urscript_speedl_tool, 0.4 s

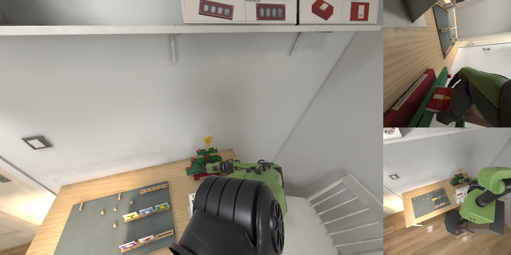R 116 788 534, -18 68 71, -97 -1 -24, 43, tips 15 9 125, 15 89 125, 6 45 63, -10 43 56. Base. Head -60 39. Camera 902, 0 63 78, 100 0 0

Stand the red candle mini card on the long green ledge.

speedl(in_tool([0.000, 0.000, 0.000, 0.00, 0.00, 0.00]), a=5)
rq_move(127)
set_thumb([-0.001, -0.033, 0.001])
set_index([-0.001, 0.032, 0.000])
set_middle([0.000, 0.000, 0.000])
set_ring([0.000, 0.000, 0.000])
set_base([0.000, 0.000, 0.000])
set_head([0.00, 0.00])
